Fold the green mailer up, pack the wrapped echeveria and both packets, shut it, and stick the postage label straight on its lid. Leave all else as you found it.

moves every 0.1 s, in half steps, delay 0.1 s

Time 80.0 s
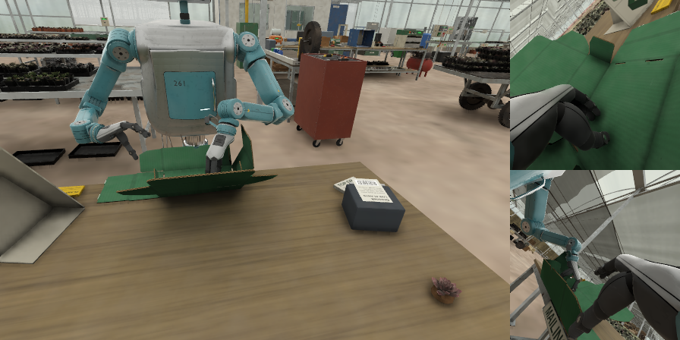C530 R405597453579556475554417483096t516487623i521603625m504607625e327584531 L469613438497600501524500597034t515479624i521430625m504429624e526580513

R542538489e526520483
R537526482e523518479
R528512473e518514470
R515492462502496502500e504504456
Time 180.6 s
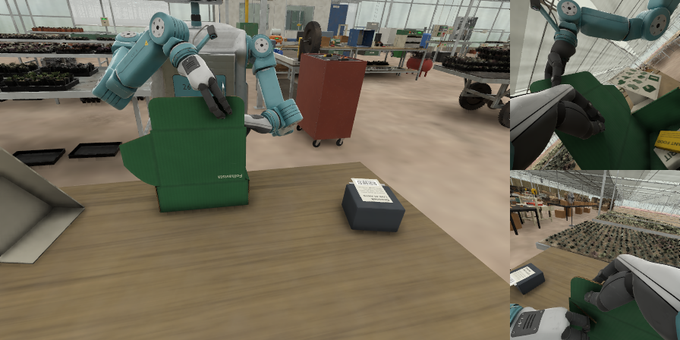C530 R483547400553584509518499402000t516539623i520551624m501551625e398548445 L480575408443571457556571543000t515460624i521450626m504453624e526589501

L524502535500506500500t500507500i500491501m500489502
R496518499502502502500 L547500544500512500500t500516500i500483500m500482501
Rt499526488i500485493 L565500543500516500500t500518500i500481500m500478502
L579500530500516498500i500485499m500483499
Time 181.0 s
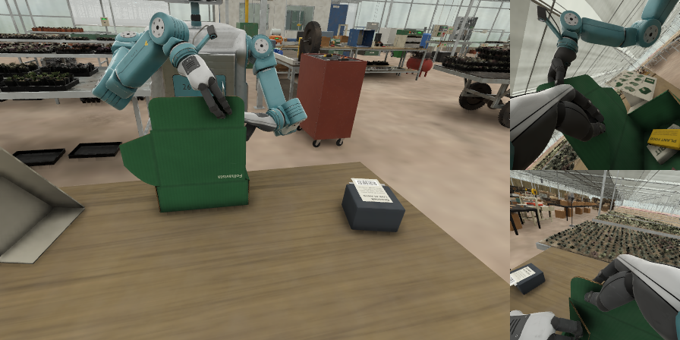C530 R483547401553584509518499402000t516539623i520551624m501551625e398548445 L485575415442570460558571540008t515465624i521442626m504443625e530589505

L585500517502514498500i500492500m500487499
Rt499526488i503487494m504487493 L583494500508504499500m500494499
L576488488514494498500m500500501
L554480485520484501500m500503501
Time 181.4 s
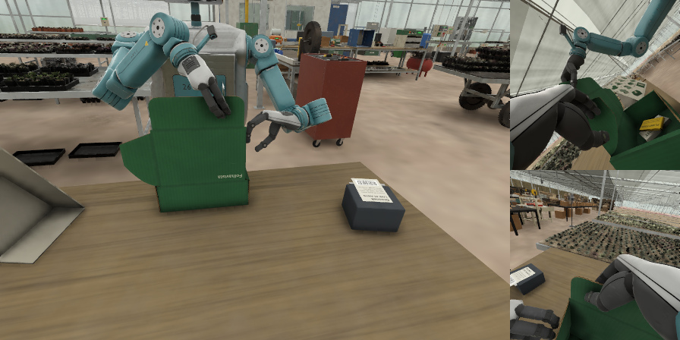C530 R483547401553584509518499402000t516539623i518551624m501551625e397548445 L502575419439572466561570537037t515478624i521428625m504424625e539585506

Rt498526488i499485493 L534478486524478503500
R498514498 L520476488526476503500
R498510498t497526488i497484492 L518476488526474503500
R498506498i494483491 L518476488524474505500
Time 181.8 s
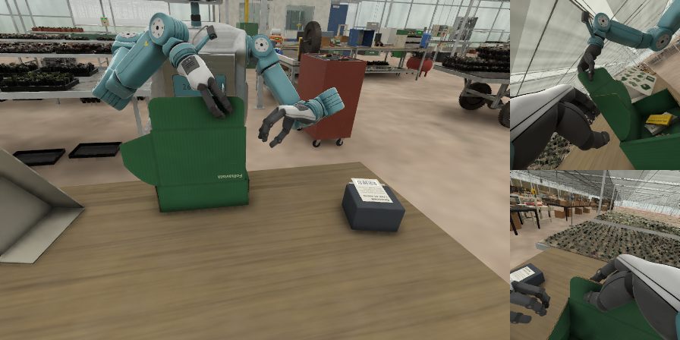C530 R483547400553584509518499402000t517538624i526550624m502550624e397548445 L511570417443576470554563556036t515478624i521427626m504427626e545581505

R498502498 L517476490524474505500
R498500498i498485493 L515476490524474503500e511486493
R498498498 L516476488526474503500
R498498500 L515474490526476505500
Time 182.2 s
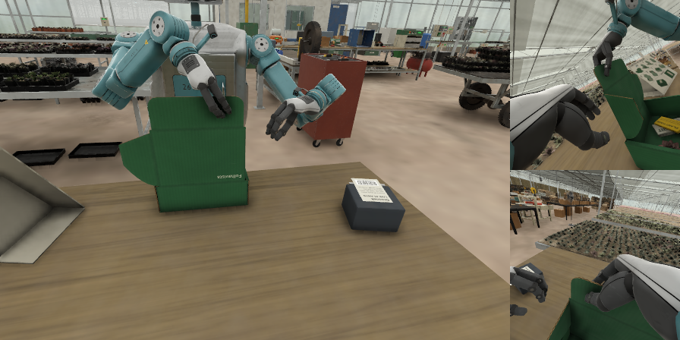C530 R483546400552585509518500402000t515539624i520551624m501550625e398547445 L515565414446580473540552576036t515478624i521427626m504427626e548578504

L517476490524476505500
R500498500 L517476490524474505500
L517476490524474505500
L517476490524474505500
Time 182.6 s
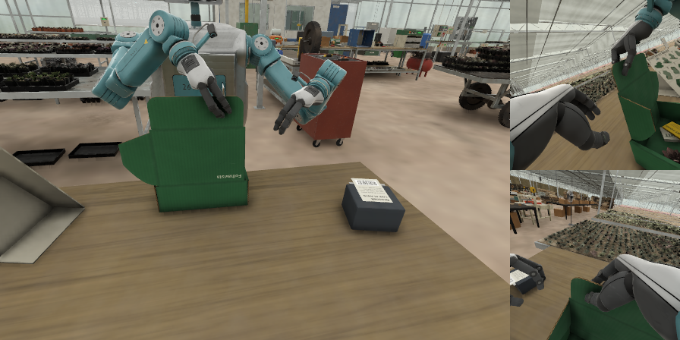C530 R483546400552585509518500402000t515539624i521551625m501550625e398547445 L518560412448582478523538590036t515478624i521427626m504427626e551573501

L517476490526474503500
L517476490526476503500
L517476490524476505500
L517476490524474505500
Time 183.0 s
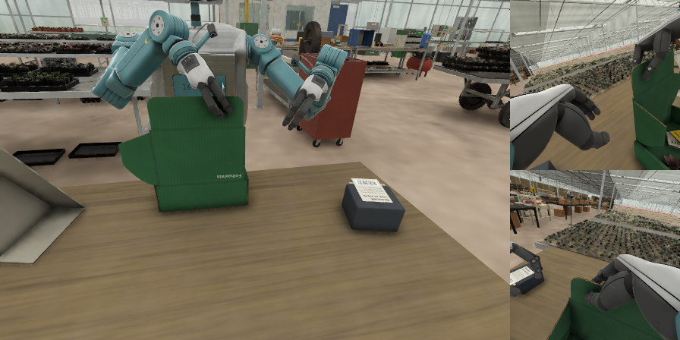C530 R483546400552585509518500402000t515539624i521551625m501550625e398547445 L522555410448584484504521598036t515478624i521427626m504427626e553567496

L517476490524476503500
L515480492522480503500
L511486493516484502500
L504492497508490501500
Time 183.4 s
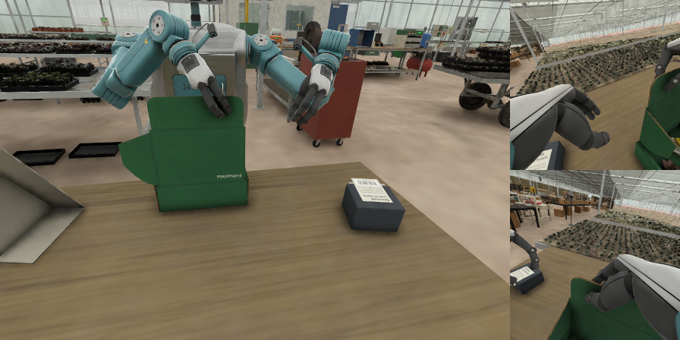C530 R483546400552585509518500402000t515539624i521551625m501550625e398547445 L526550409448585489488506599036t515478624i521427626m504427626e554560491

hold
L500500500
hold
Rt499521491i499488494m503489493
Rt499507497i499496498m501497498
Rt500499500i500501500m500501500
Rt500499500m500501500
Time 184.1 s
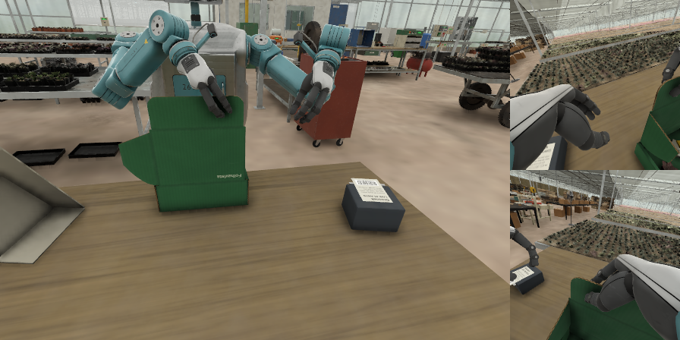C530 R483546400552585509518500402000t515538624i522551625m501551625e398547445 L527549408448585490482500598036t515478624i521427626m504427626e554558490

Rt500499500i500502500m500502500
Rt500498500i500502500m500502500
Rt500495500i500507500m499507500
Rt500489500i500513500m500514500
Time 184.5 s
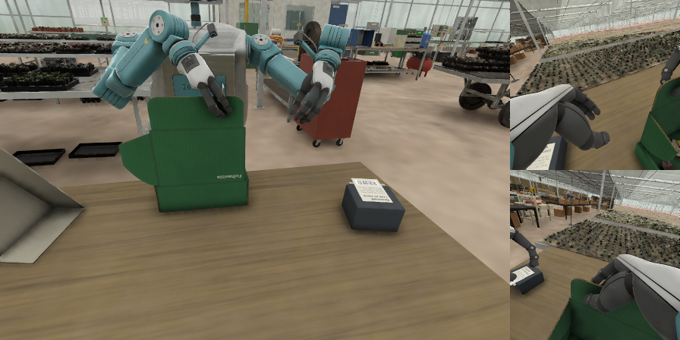C530 R483546400552585509518500402004t515535624i521554625m501554625e398547445 L527549408448585490482500598036t515478624i521427626m504427626e554558490

Rt500488500i500514500m501515500
Rt500493500
Rm503505500
Rm502501500
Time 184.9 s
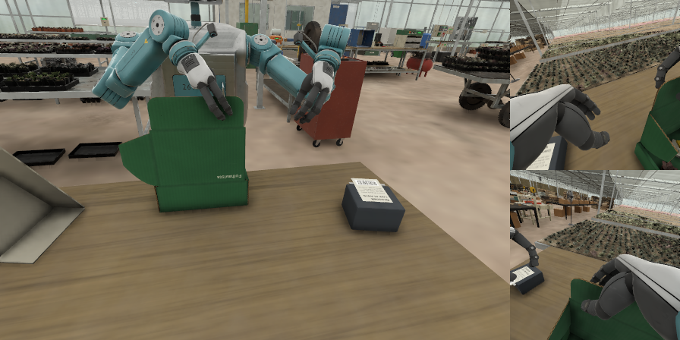C530 R483546400552585509518500402029t515524624i522568625m502569625e398547445 L527549408448585490482500598036t515478624i521427626m504427626e554558490

hold
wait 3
R498500500
R488496498
R472490494e474494495 L496498499
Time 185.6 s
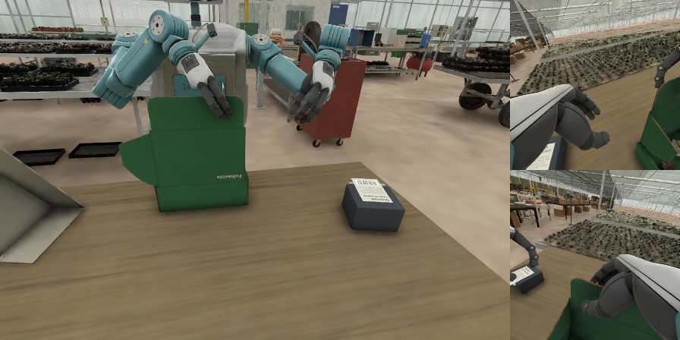C530 R483546400552585509518500402030t515524624i522569625m504569625e398547445 L527549408448585490482500598036t515478624i521427626m504427626e554558490

R449488491 L476490497
R427486487 L455478492
R408488482 L433468487
R398490481 L417462483
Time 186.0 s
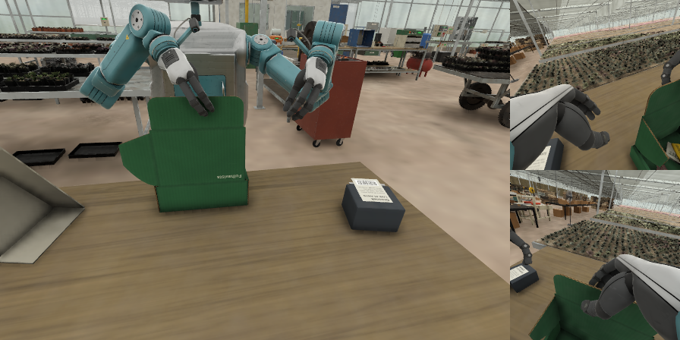C530 R471543398552585509517500402030t515524624i522569625m504569625e390547444 L520546407448585490482500598036t515478624i521427626m504427626e552557487

R394494480 L409466482
R394494480 L408474482
R396496481 L407488484
R396498481 L409500484
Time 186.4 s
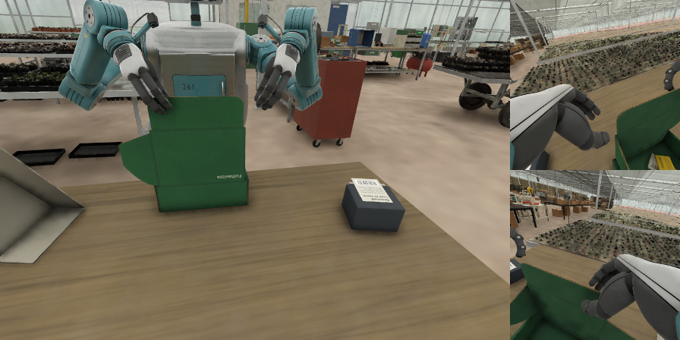C530 R448542394552585509518500402030t515524624i522569625m504569625e375549445 L501540403448585490482500598036t515478624i521427626m504427626e543553478

R394498480 L409506484
R398502481498498500500 L409508482
R415512483492490499500 L408506482
R436524484484480500500 L409506482e463482477
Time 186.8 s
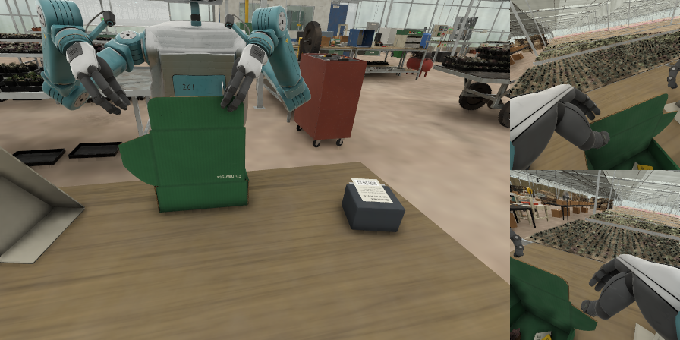C530 R426542390553585509519498402030t515524624i522569625m504569625e361550449 L482541400448585490482500598036t515478624i521427626m504427626e533553472

R463530487480474499500 L413510485e480470481
R485532490478474499500 L421512486e476474483
R495532491476472499500 L429514487500500502500e464488485
R495534493476472499500 L435514488
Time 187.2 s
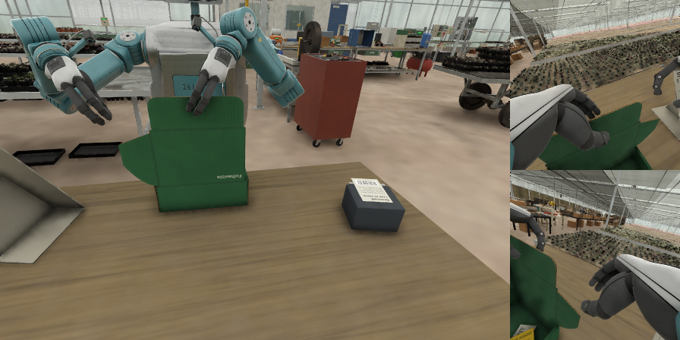C530 R419548387552586505537484408030t515524624i522569625m504569625e354555454 L464543397448585490482500598036t515478624i521427626m504427626e526548468

R495534493476472499500 L445514491
R495534493476472499500 L459512493
R495534493476472499500 L478508495
R495534493476472499500
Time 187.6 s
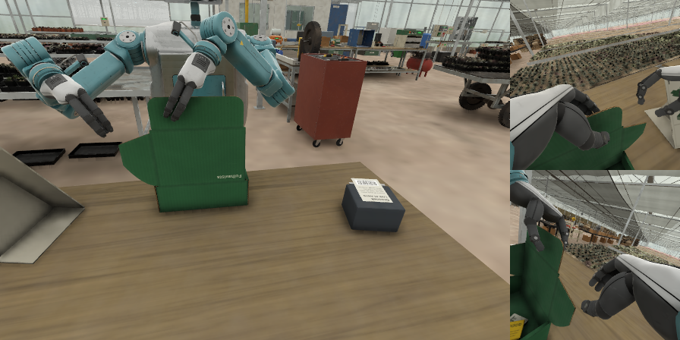C530 R418554386551586502552470420030t515524624i522569625m504569625e353560457 L454545395448585490482500598036t515478624i521427626m504427626e518548466

R497534494476472499500 L500500500
R497534494476472499500
R495534491476472499500
R495534491476472499500
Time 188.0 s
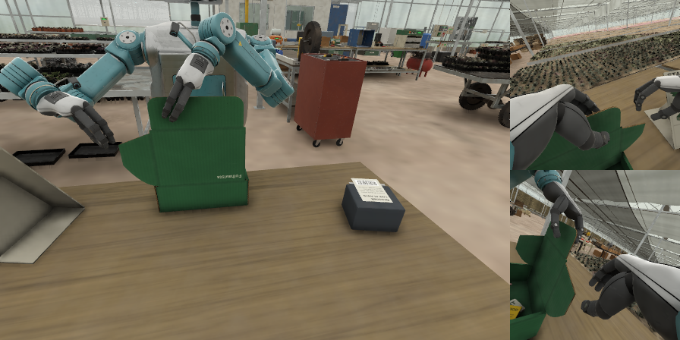C530 R417562384553585496568455442030t515524624i522569625m504569625e354563459 L453546395448585490482500598036t515478624i521427626m504427626e517548466

R495534493476472499500
R495534493476472499500
R495536493476472499500
R499534494476472499500
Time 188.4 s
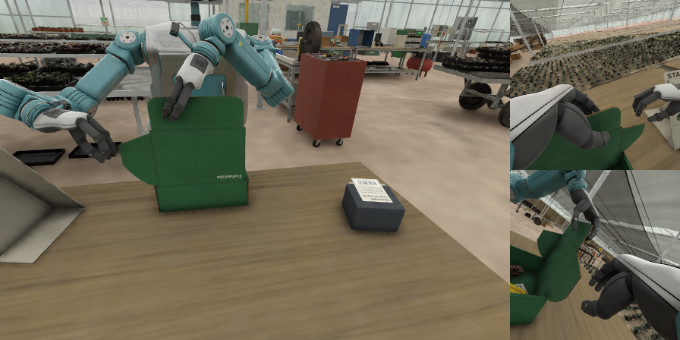C530 R416570382555583493577446466030t515524624i522569625m504569625e358565458 L453546395448585490482500598036t515478624i521427626m504427626e517548466

R520528499480476499500
R544520504486484500500
R554510507492492501500
R547504508
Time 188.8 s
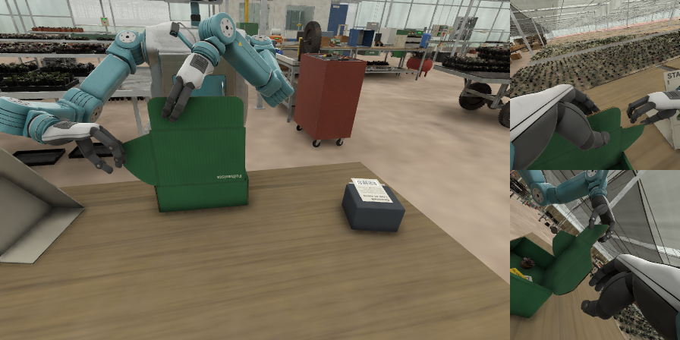C530 R422575382557582491580442485030t515524624i522569625m504569625e364564455 L453546395448585490482500598036t515478624i521427626m504427626e517548466

R528502506
R510500501500500500500
hold
hold
R500500502t500502500i500499500m500497500 L500500502502500500500t500498501i500504500m500503500
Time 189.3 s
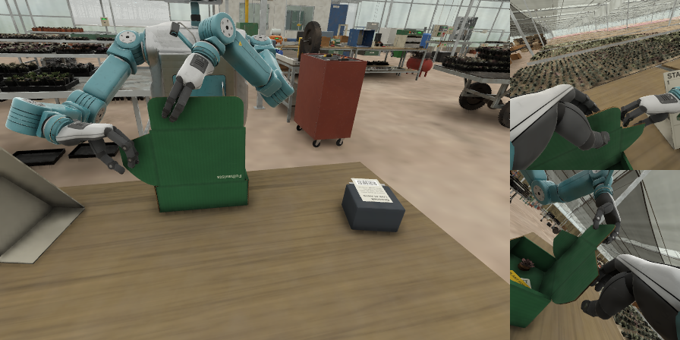C530 R427575383557582490581443486030t515524624i522569625m504569625e366566455 L453546395448585490482500598036t515478624i521427626m504427626e517548466

R498500502t500504500i500497500m500495500 Lt500496501i500506500m500506500
R496500501 L498500502502500500500t500496500i500506500
R496498501500498500500t500504500i500497500m500495500 Lt500494500i500506500m500506500
R498498502i500497500m500495500 L498500502502498500500t500494500i500506500m500506500
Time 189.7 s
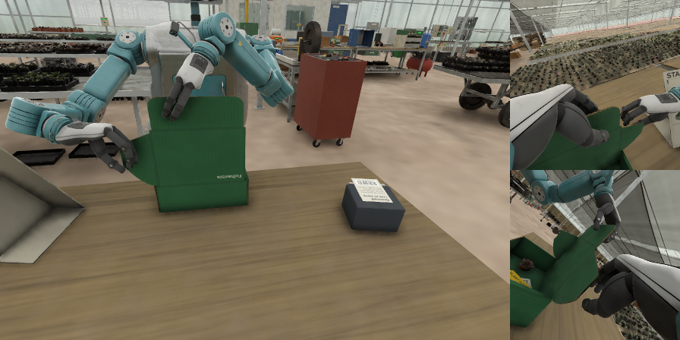C530 R426575383557582490581443486023t515528624i521566625m504565625e366566455 L452546395448585491482499598027t515475625i521433626m504433626e517547466

R498500502t500503500i500497500m500495500 Lt500495500i500506500m500506500
Rt500503500i500497500m500495500 Lt500495500i500506500m500506500
Rt500503500i500497500m500495500 Lt500495500i500506500m500506500
Rt500503500i500497500m500495500 Lt500495500i500506500m500506500
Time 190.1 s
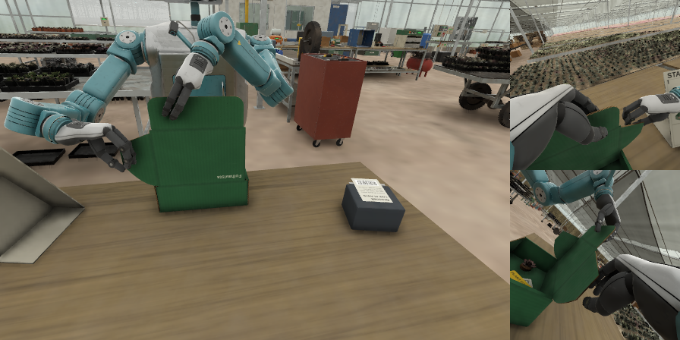C530 R426575384557582491581443487015t515531624i521562625m504559625e366566455 L452546395448585492481498598014t515469625i521440626m504440626e516547465

Rt500503501i500496501m500495500 Lt500495500i500507500m500506500
Rt500503501m500495500 Lt500494500i500507500m500506500
Rt500504500i500495500m500495500 Lt500494499m500505499
Rt500506500i500493500 Lt500494499
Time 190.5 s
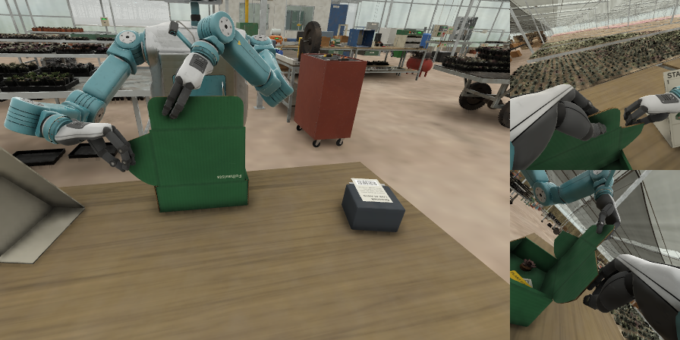C530 R426575384557582491581443487006t515534625i521559626m504553626e366566455 L452546395448585492481498598001t515463625i522447626m504447626e516547465

Rt500506500i500493500 Lt501489496i499509497m500504498
Rt500505500 Lt502479491i498514494m500507496
Rt500503499i499495499 L500506500t503471486i497520491m501510495
Rt501509497i499492497m501498499 L500510498498500500500m501509495
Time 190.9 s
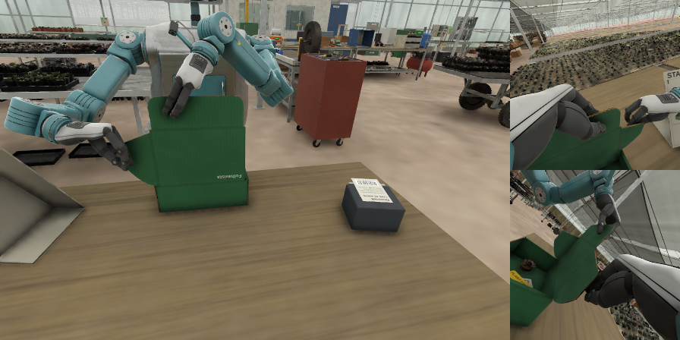C530 R426575384557582491581443487000t515540625i522552626m504550625e366566455 L452546395448585492481498598000t515462624i521449626m504448625e516547465

Rt501515494i499489495m501496497 L501516496i498520490m501509495
R498500502t502520492i499486494m501494497 L501520496498500498500t503472487
R493502511t502515494i499490496m500496498
R485502522500500498500t501505498i498496499m500499500 L500520498
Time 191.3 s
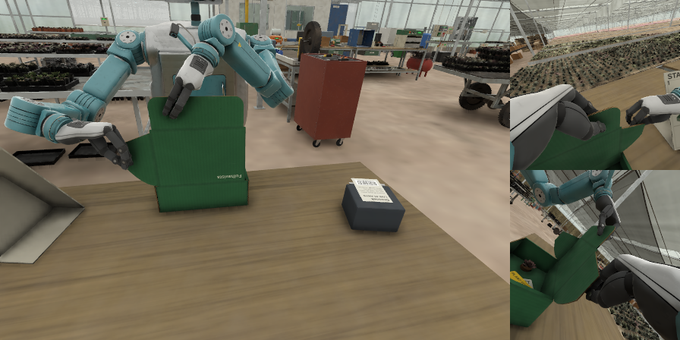C530 R426575384557582491581443487000t515544623i524549625m505549624e366566455 L452546395448584489481501598000t516461624i521450626m505449625e517548466

R485502536499498494500t500500499i497500499m500501500
R486502549499498492500e463532540
R495502554499498490500t500501499
R505504555500498488500 L501520496502500498500
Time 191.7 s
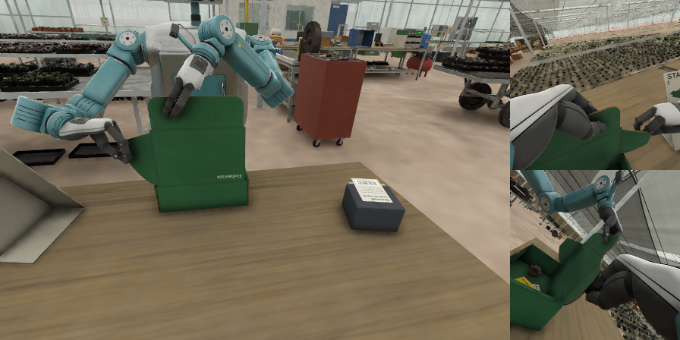C530 R423575393560580490579439487000t514541624i521549625m504549625e360571461 L452546395447584489482501598000t516461624i521450626m505449625e517548466

R518504551500496488500i500501500m500499500
R526502548500496488500
R535502541499498490500
R544502534499500490500
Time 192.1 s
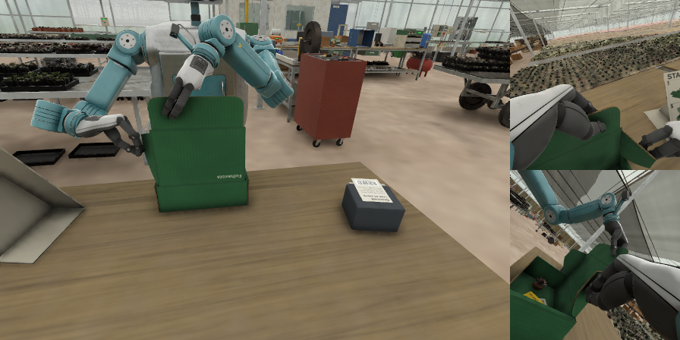C530 R427575404567574491573433489000t513539624i521547625m504549625e357579470 L452546395447584489482501598000t516461624i521450626m505449625e517549466

R551502525499502492500i501502500
R555502515499506496500
R556502505500508498500t501503499
R557502497500510498500i500502500
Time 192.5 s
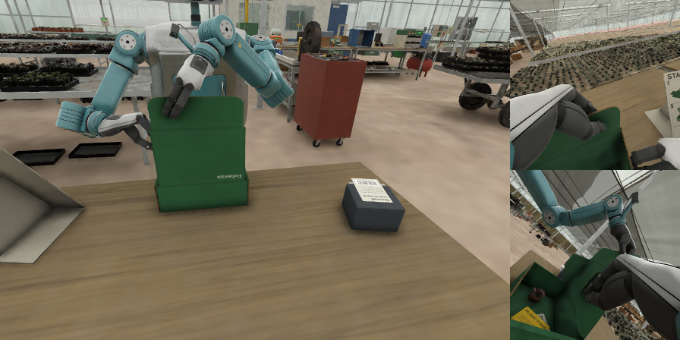C530 R438575409569571488570430488000t514539624i522547625m504548624e360584474 L452546395447584489482501598000t516461624i521449626m505449625e517549466

R554500485500512500500i500503500
R551500476500512500500
R540500473500510500500
R527502475500508500500
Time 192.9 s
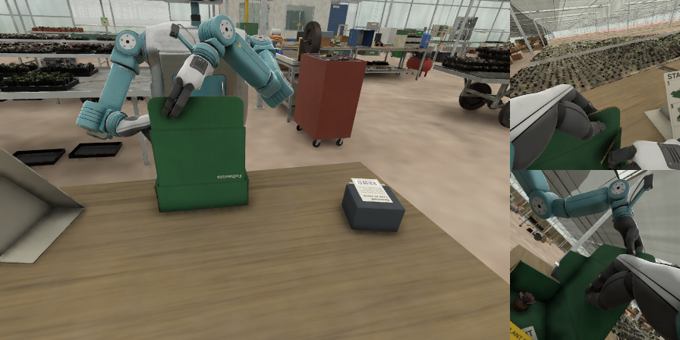C530 R449575406569571483568429482000t514539624i521548625m504548624e366585473 L452546395447584489482501598000t516461624i521449626m505449625e517549466

R514502484
R507502493500502500500
hold
hold
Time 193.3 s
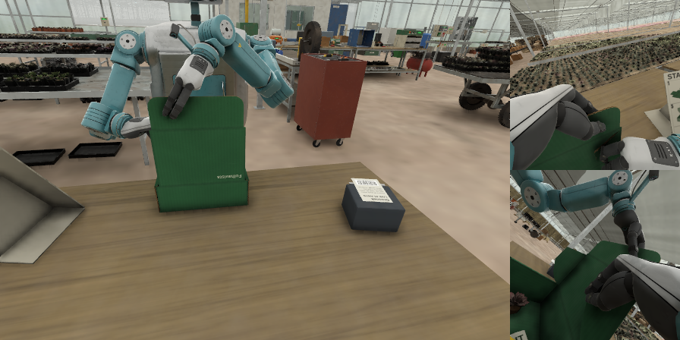C530 R452575403568571480568429480000t514539624i521548625m504548624e369585471 L452546395447584489482501598000t516461624i521449626m505449625e517549466

R484502512500498500500
R467502524500494500500
R444502525500490500500 Lt501472487m500508496
R430502515500486500500i501503500
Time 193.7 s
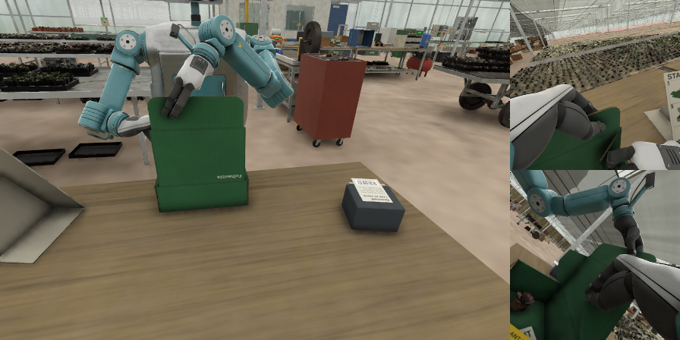C530 R447575407569570482568429482000t514539624i521548625m504549625e366585473 L452546395447584489482501598000t516461624i521449626m505449625e517549466

R419502502500484502500
R417500487502486502500
R423494474503494506500t500503499
R436486466505502511500
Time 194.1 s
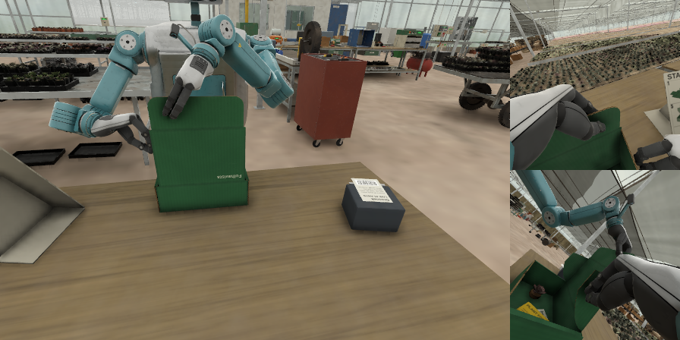C530 R433575407569571488570430488000t514539624i522548625m504549625e358583474 L452546395447584489482501598000t516461624i521449626m504449625e517549466

R458474468506512517500
R479464477507520521500 L500520498
R494458485509524521500 L500518500
R499458490509524521500 L500516498
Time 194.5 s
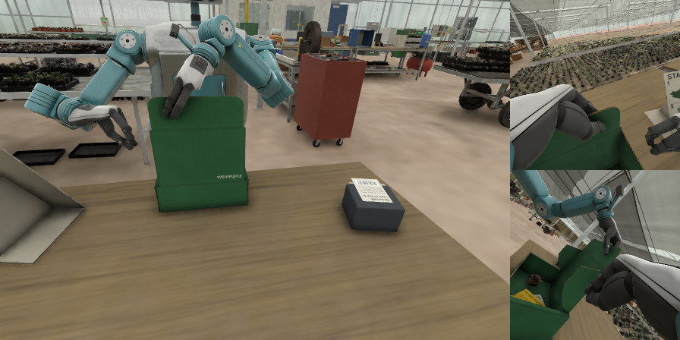C530 R423569401558580486577440478000t513539624i522548625m504549625e352576470 L452546395447584489482501598000t516461624i521449626m504449625e517549466

R499458490507526521500 L500512498
R499458490507526521500 L500508498
R499458490507524521500 L500506498
R501458490508524519500 L500506498
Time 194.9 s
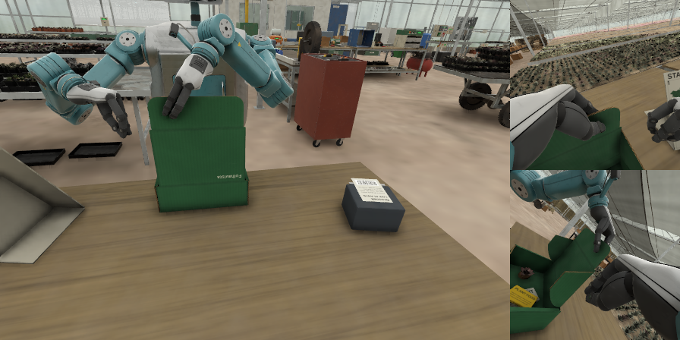C530 R422562399544588482580453462000t513539624i522548625m504549625e348568466 L452546395448585490482501598000t515461624i521449626m504449625e517548466

R501464492506522517500
R499472494506518513500 L500506500
R499484496
R500496498t501503499
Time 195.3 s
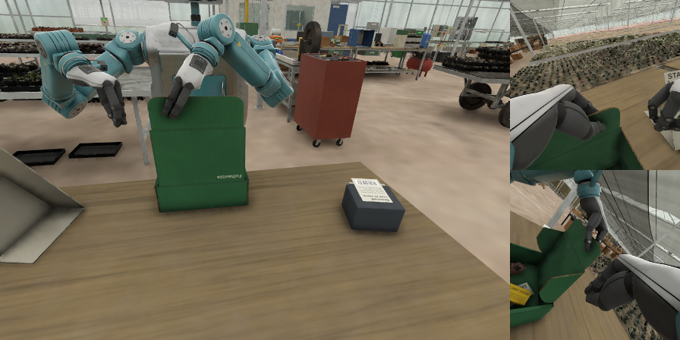C530 R421554398529594481578465448000t513539624i522548625m504549625e349561460 L452546395448585490482501598000t515461624i521449626m504449625e517548466

R500502500500500500500
Ri500502500
Ri500503500
Rt500496500i501511503m500507501 L499504504492500499500
Rt500484501i501521502m500513501 L499504508482500496500
